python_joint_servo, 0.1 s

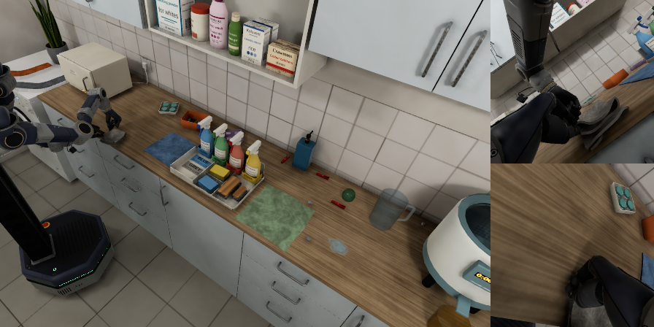R joints -24 63 -53 44 34 -88 47, 484 140 14, -41 -17 -89, 89 13 -44, 0, tips 9 44 123, 19 46 124, 6 45 63, -10 43 56, -22 42 51. L joints -28 -17 -20 101 -96 -60 96, 424 86 41, 75 18 -63, -62 -15 -77, 0, tips 15 -39 126, 17 -53 126, 7 -44 65, -9 -41 58, -21 -40 52. Torso joints 636. Base. Camera 334 -1471 1197, 41 58 -70, 85 -52 7
right.servo_j([-0.427, 1.091, -0.928, 0.763, 0.585, -1.543, 0.813])
right.gripper.move(0.000)
right.move_thumb(0.009, 0.044, 0.123)
right.move_index(0.019, 0.046, 0.124)
right.move_middle(0.006, 0.045, 0.063)
right.move_ring(-0.010, 0.043, 0.056)
right.move_little(-0.022, 0.042, 0.051)
left.servo_j([-0.487, -0.303, -0.343, 1.756, -1.683, -1.056, 1.668])
left.gripper.move(0.000)
left.move_thumb(0.015, -0.039, 0.126)
left.move_index(0.017, -0.053, 0.126)
left.move_middle(0.007, -0.044, 0.065)
left.move_ring(-0.009, -0.041, 0.058)
left.move_little(-0.021, -0.040, 0.052)
torso.move(0.636)
base.move(0.000, 0.000, 0.000)

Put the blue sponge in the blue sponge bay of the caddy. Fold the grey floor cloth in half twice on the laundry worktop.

right.servo_j([-0.427, 1.089, -0.928, 0.762, 0.584, -1.539, 0.812])
right.move_thumb(0.016, 0.054, 0.120)
right.move_index(0.019, 0.036, 0.119)
right.move_little(-0.021, 0.042, 0.052)
left.servo_j([-0.483, -0.300, -0.347, 1.785, -1.665, -1.056, 1.632])
left.move_thumb(0.016, -0.056, 0.119)
left.move_index(0.019, -0.037, 0.120)
left.move_middle(0.007, -0.044, 0.063)
left.move_ring(-0.010, -0.042, 0.056)
left.move_little(-0.021, -0.041, 0.051)
